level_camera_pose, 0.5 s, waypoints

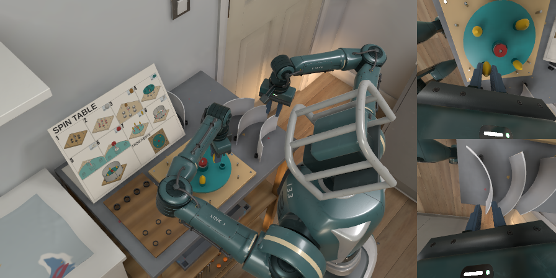R 250 1130 985, 0 100 0, -91 0 42, 24. L 48 1158 809, 0 100 0, -41 0 91, 18. Base. Camera 1282, 2 80 60, 100 -2 0
R562783496500600500409500542024 L512790452500600500459500591018 B500500500

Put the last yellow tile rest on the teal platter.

R563783496 L518796455500600500459500591000
